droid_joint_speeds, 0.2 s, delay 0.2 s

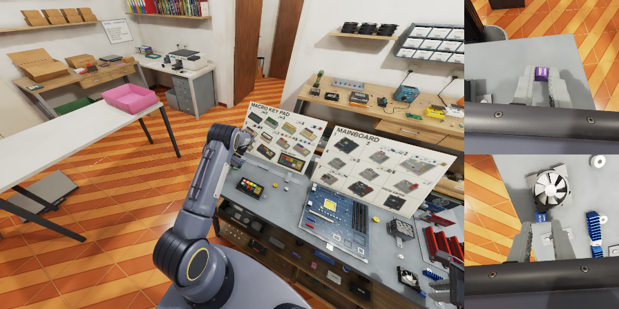R joints 6 31 -44 96 9 46 54, 387 -487 55, 1 0 -100, 97 -22 1, 24. L joints 1 63 -18 62 -21 100 -17, 448 332 37, -74 19 -65, 24 97 0, 17. Torso joints 539. Base. Camera 45 40 695, 60 35 -72, 50 -86 0

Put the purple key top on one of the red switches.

[0.00, 0.00, 0.00, 0.00, 0.00, 0.00, 0.00, 0.78, 0.01, 0.04, 0.00, -0.01, -0.01, -0.03, 0.02, 0.74, 0.000, 0.000, 0.000, 0.00]
